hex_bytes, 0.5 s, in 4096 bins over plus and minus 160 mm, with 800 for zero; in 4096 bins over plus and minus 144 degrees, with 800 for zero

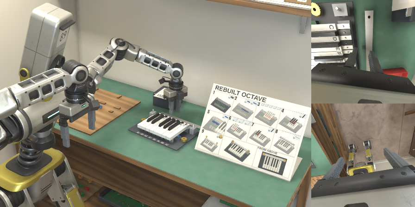R -221 692 1132, 0 100 0, -51 0 -86, 110. L 112 970 1820, 0 100 1, 80 0 60, 32. Base. Camera 1033, 1 46 89, 100 -2 0

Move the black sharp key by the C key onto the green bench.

8008008008008008000008AB4706C4800801AC0B53800800800
